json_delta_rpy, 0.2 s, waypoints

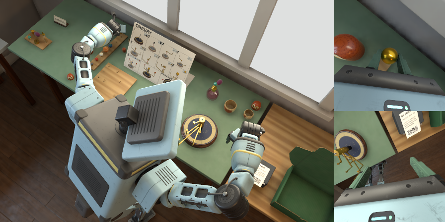R 447 -339 301, -1 0 -100, 0 -100 0, 110. L 569 760 89, 47 44 -77, 68 -73 0, 41. Base. Camera -150 -503 1635, 32 35 -88, 76 -65 2

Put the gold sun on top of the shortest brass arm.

{"right": {"position": {"x": -0.2, "y": -0.1, "z": 0.4}, "rotation": {"roll": 0.0, "pitch": -0.8, "yaw": 0.0}}, "left": {"position": {"x": -10.5, "y": -20.4, "z": 63.6}, "rotation": {"roll": 0.0, "pitch": 0.0, "yaw": 0.2}, "grip": 0.29}, "base": {"forward": -0.1, "left": -0.3, "turn_left": 0.0}}
